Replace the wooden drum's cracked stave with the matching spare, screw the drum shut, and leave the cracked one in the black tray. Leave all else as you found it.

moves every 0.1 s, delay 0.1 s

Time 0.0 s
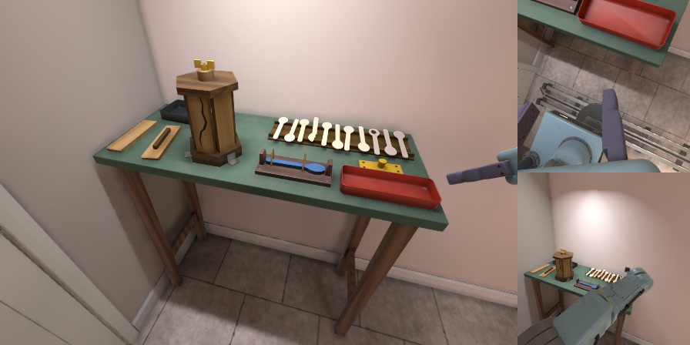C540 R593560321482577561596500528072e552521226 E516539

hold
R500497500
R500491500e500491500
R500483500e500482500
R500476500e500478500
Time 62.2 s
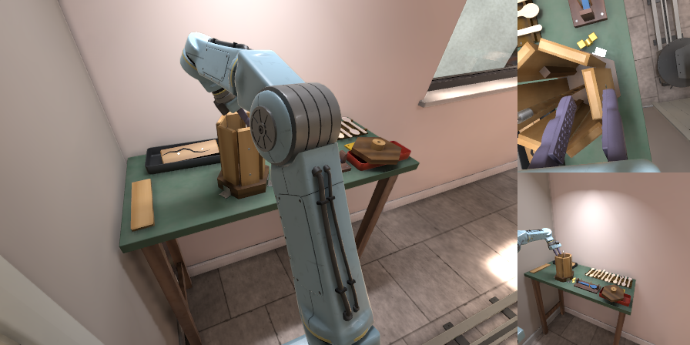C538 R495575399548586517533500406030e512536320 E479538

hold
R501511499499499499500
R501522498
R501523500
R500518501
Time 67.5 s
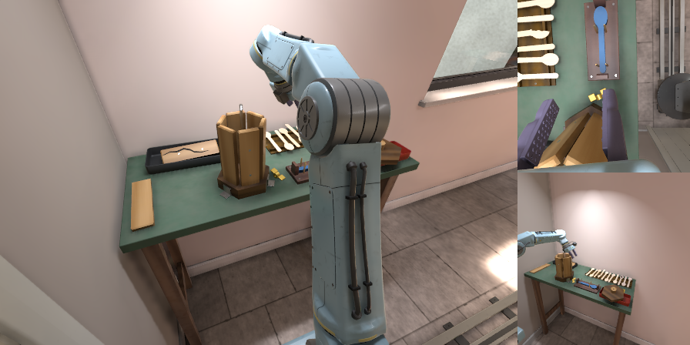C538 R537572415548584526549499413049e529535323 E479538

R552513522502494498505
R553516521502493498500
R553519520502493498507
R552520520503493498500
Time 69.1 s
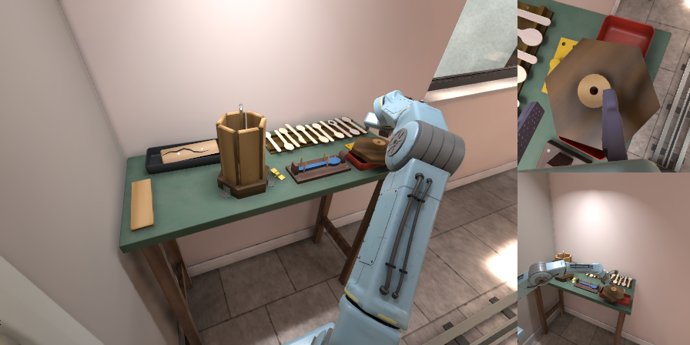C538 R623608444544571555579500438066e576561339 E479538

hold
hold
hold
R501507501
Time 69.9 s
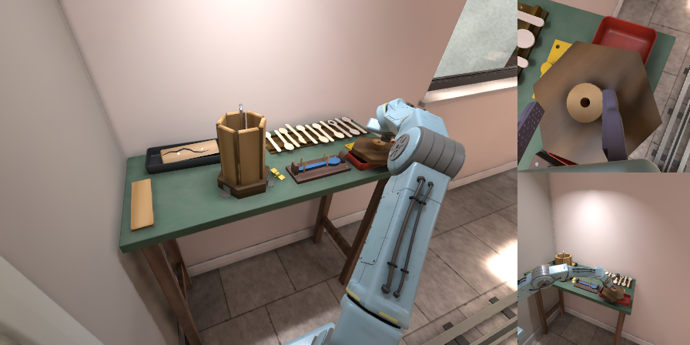C538 R626614446543571557580500440066e579565340 E479538

R500517502
R499512501
R498509501
hold
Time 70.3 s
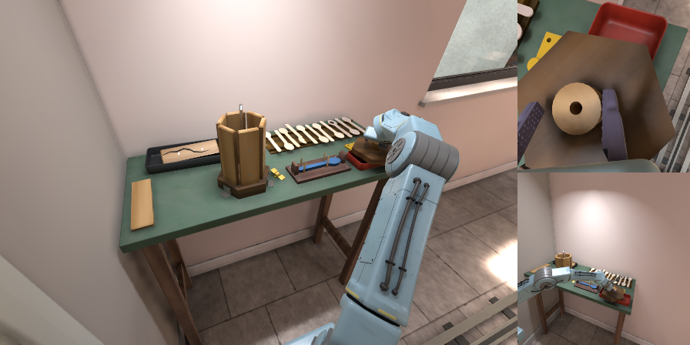C538 R627622447542571557580500440066e579568342 E479538

R499501501
hold
R499500500500500500460
R500501500500500500460
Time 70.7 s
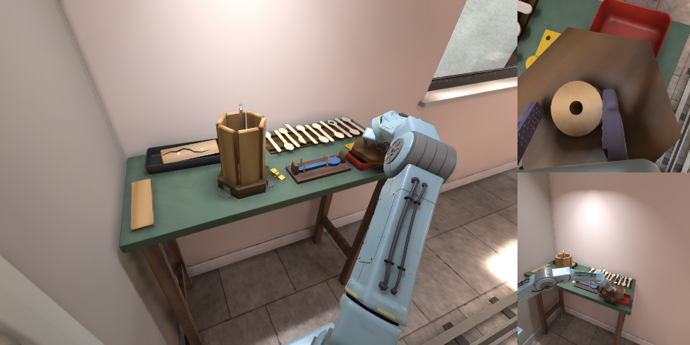C538 R626623447543570557580500440066e579568343 E479538

R500500500500500500460
R500500500500500500460
R500500500500500500490
R500500500500500500490
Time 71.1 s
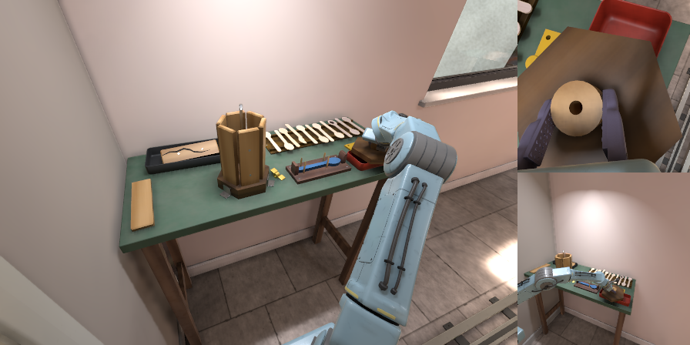C538 R626623447543570557580500440047e579568343 E479538

R500500500500500500490
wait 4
R500495500
R500489500
R499479500
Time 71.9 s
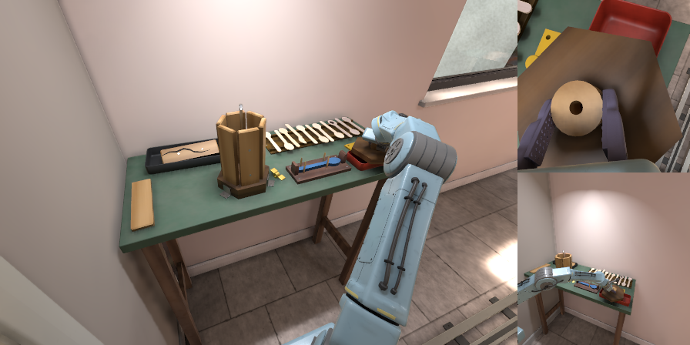C538 R626623447543571557580500440047e579568343 E479538

R497471499
R489466498500499500500
R480466496500498500500
R467465495500497500500
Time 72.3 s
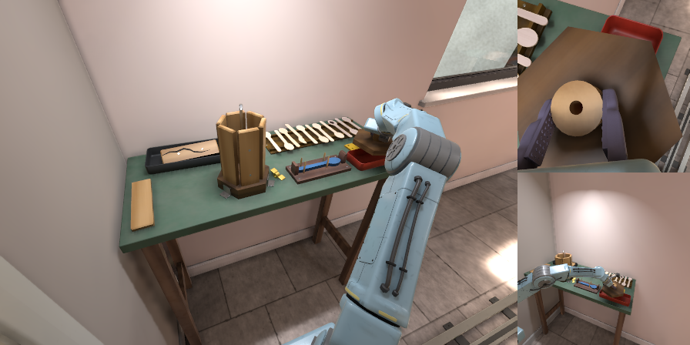C538 R624612446542571557580500441046e577564341 E479538

R458466494500497501500
R453467493500496501500
R452469492500496501500
R452469491500496500500
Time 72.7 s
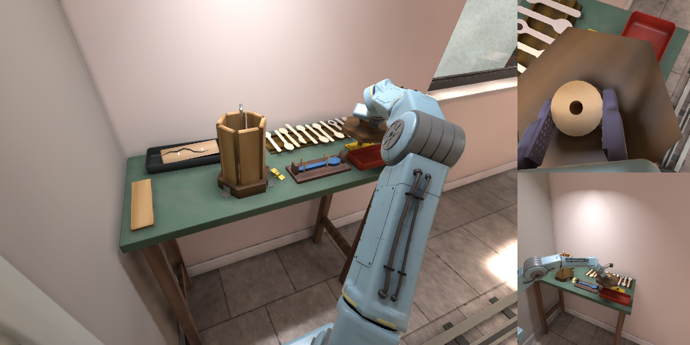C538 R607597444539571559583500445046e569553335 E479538

R451470491499496500500
R450471491499496501500
R450472491500496501500
R449472490500496500500
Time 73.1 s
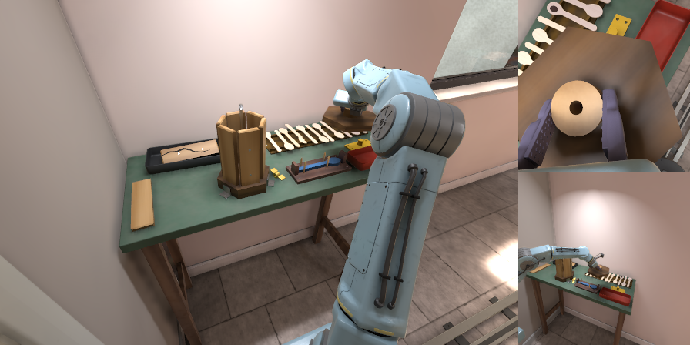C538 R586584440535571561587500450046e559543328 E479538

R449473489500496500500
R449475489500496500500
R449476489500495500500
R448477488500495500500
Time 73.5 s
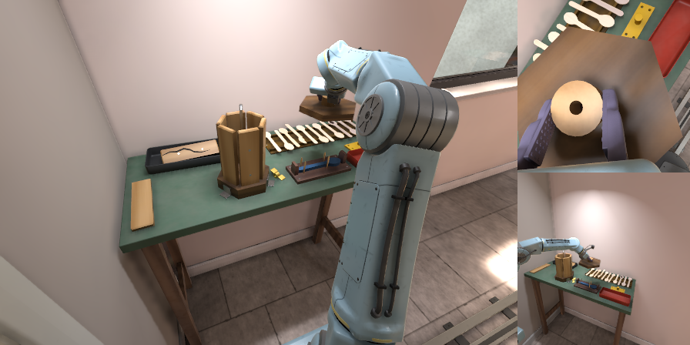C538 R563572436531571563590501455046e549536322 E479538

R448478487500496500500
R447480486500496500500e484493491
R447482486500496500500
R447483485500496500500
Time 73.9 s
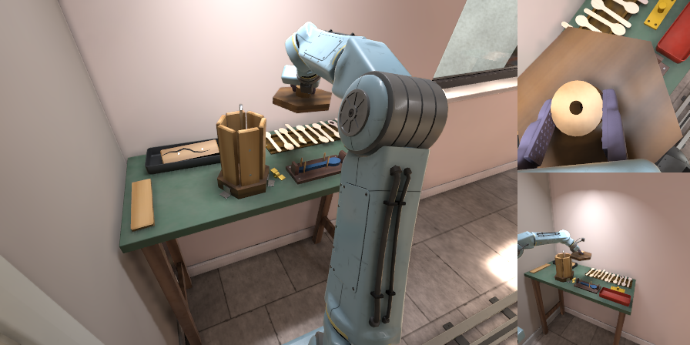C538 R540563430527571565592500462046e541533317 E479538

R445485484500496500500
R446487483500496500500
R447489482500495500500
R450494483500496500500
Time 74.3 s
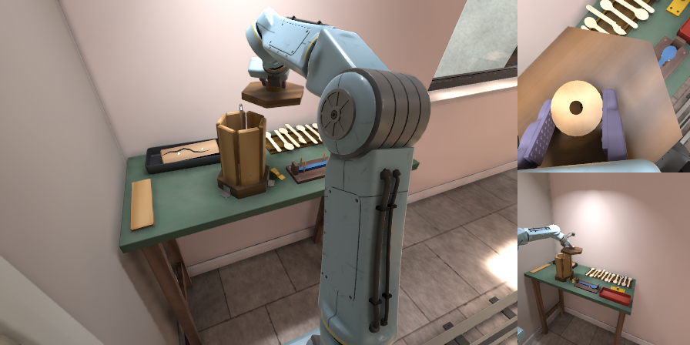C538 R516556423523571566595500468046e532530314 E479538

R456499484500497500500
R467505488501497500500
R480508492501498500500
R491509496500499500500
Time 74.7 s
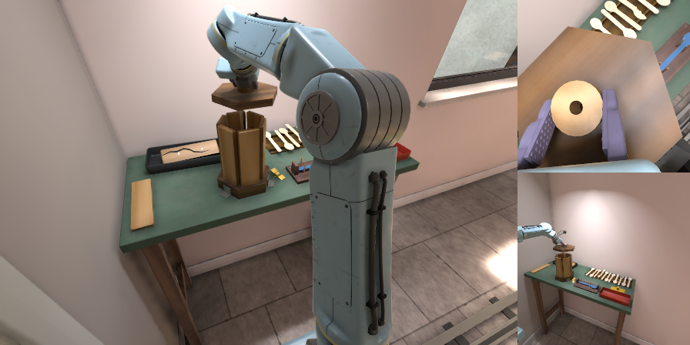C538 R498556417519571568596500473046e527530311 E479538

R497507499
R499504500
R500501500
hold
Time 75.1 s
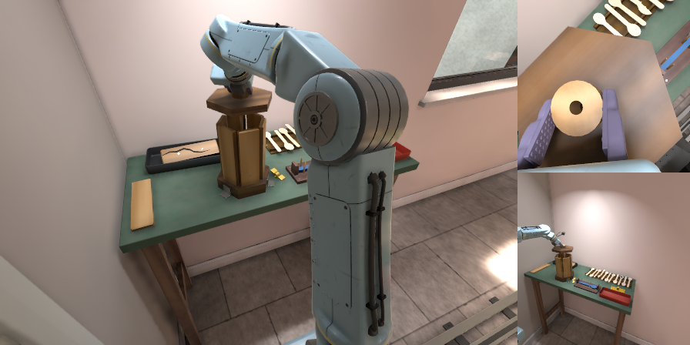C538 R495559416519571568596500474046e526529311 E479538

hold
R500500500
R500502500
R501503500501499501500
R501504499
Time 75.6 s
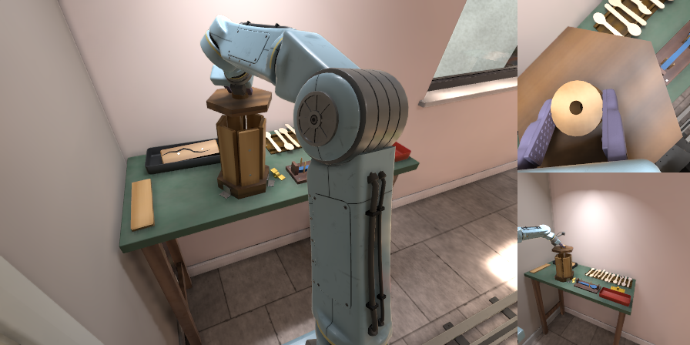C538 R495559416519571568596500474046e526529311 E479538

R501505499
R500506500
R500506500
R500505500
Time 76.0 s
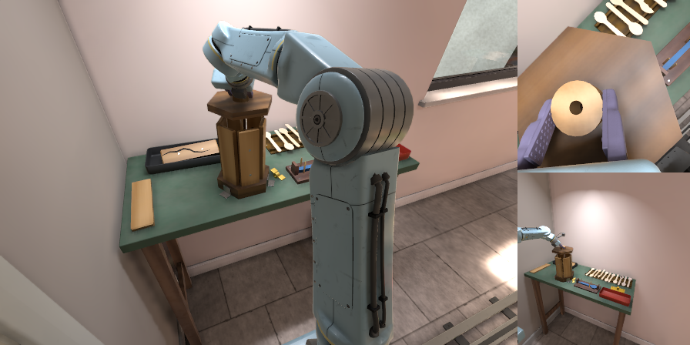C538 R495561416518570569597501474046e527529310 E479538

R500505500
R500505500
R500505500
R500505500
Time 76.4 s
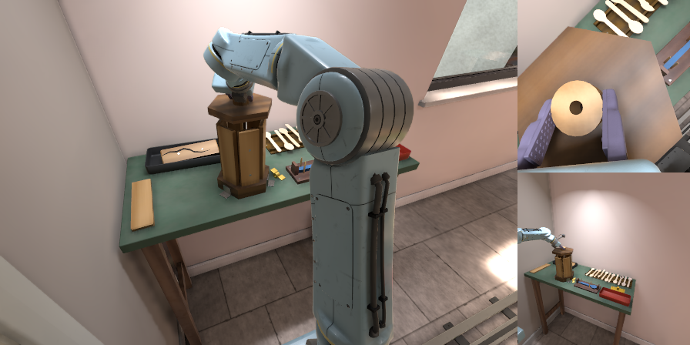C538 R495564416518570569597501474046e527529310 E479538

R500505500
R500505499
R500505499
R500505500
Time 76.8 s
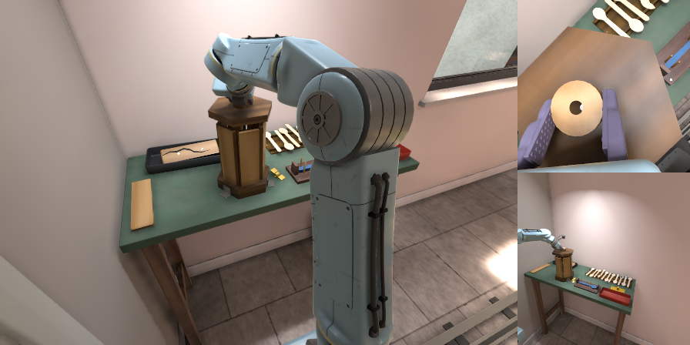C538 R495566416518570569597501474046e527529310 E479538

R500505500
R499506500
R499505500
R500505500
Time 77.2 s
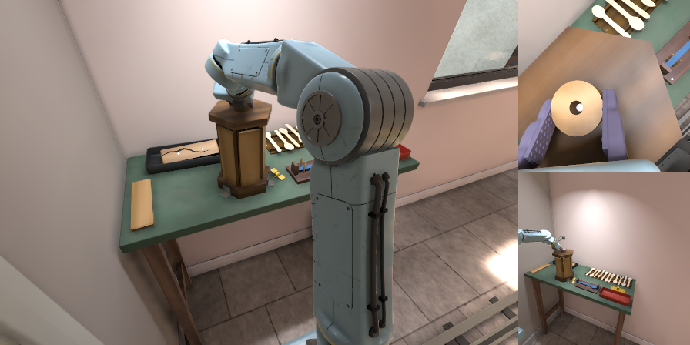C538 R495569416518570569597501474046e526529310 E479538

R501505500
R500505499
R500505500
R500505500
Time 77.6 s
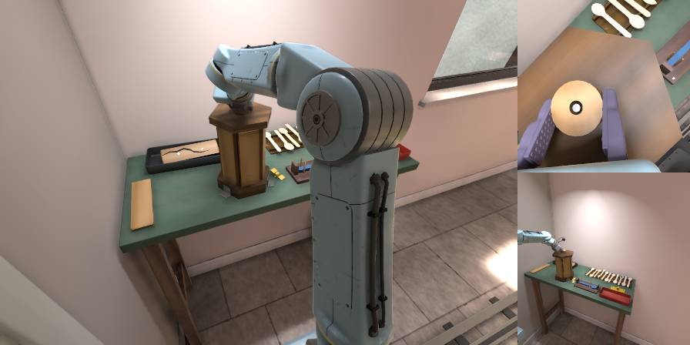C538 R495571416518570569597501474046e526529310 E479538

R500506500
R500505499
R500505499
R500505500
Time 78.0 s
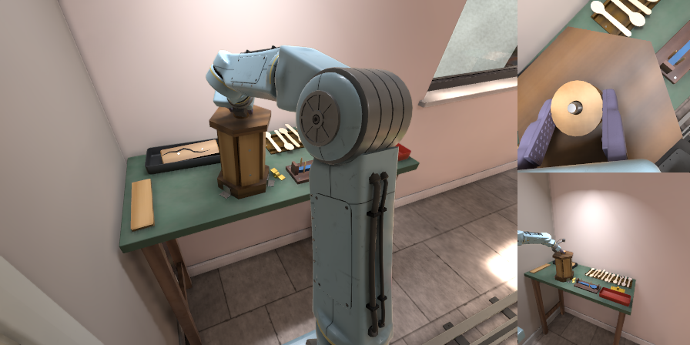C538 R495574416518570569597501474046e527529311 E479538

R500504500
R499504501
R500500500500500500500
hold
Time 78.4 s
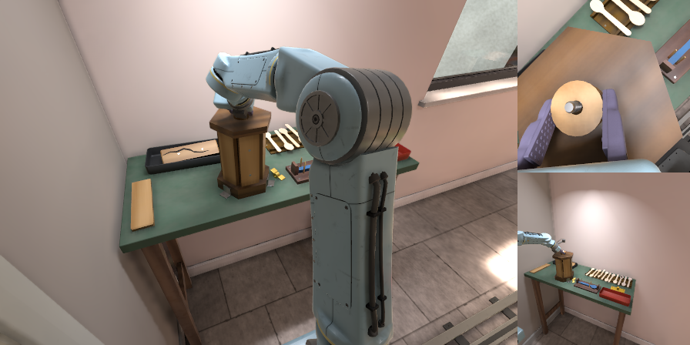C538 R495574416518570569597500474046e526529311 E479538

R500500500
hold
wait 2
R500500500500500500517
R500500501
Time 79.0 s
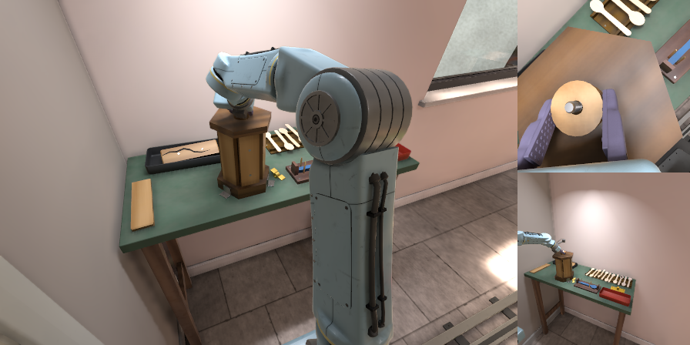C538 R495574416518570569597500474046e526529311 E479538

hold
hold
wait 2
R501499499
R501494498
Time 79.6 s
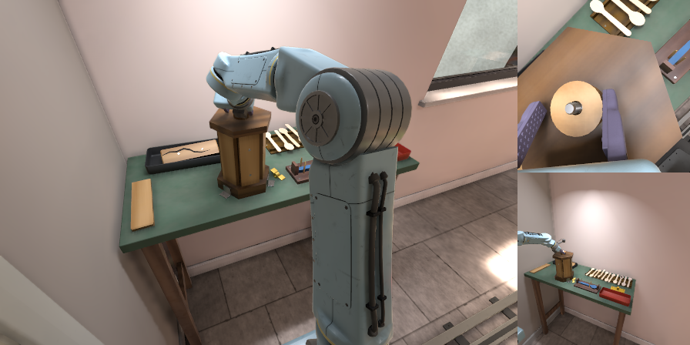C538 R495574416518570569597500474064e526529311 E479538

R502487496
R504481498499501502500
R508477501498503504494
R517482508495506507500
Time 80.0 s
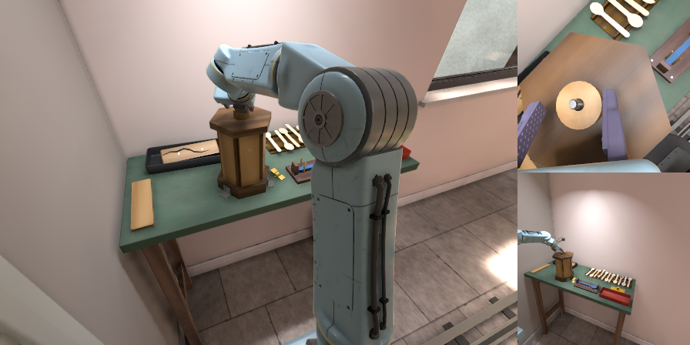C538 R496569415517571568597501474064e527529309 E479538

R526490515492509511489
R534504521490512514500
R538516524488513516493
R537528522488513516500
